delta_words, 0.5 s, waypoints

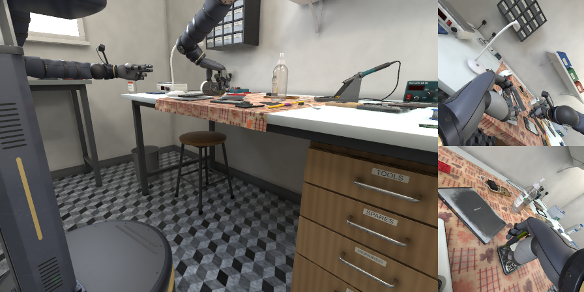R 1 41 1002, 19 98 4, 97 -19 14, 22, tips 15 28 124, 23 66 126, 6 66 125, -10 40 66, -21 39 60. L -338 -49 1103, 95 0 -33, -33 0 -95, 35, tips 15 -22 124, 24 -72 125, 6 -72 125, -10 -40 66, -22 -39 59. Base. Camera 856, 0 29 96, 100 0 0

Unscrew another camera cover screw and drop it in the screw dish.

R down 9 near 1 tipaway 0 close 9t500504501i500494500m500496501r500500500l499500500 L right 1 down 1 away 1 tipaway 0 close 1t500500500i500500500m500500500r500500500l500500499 B500500500
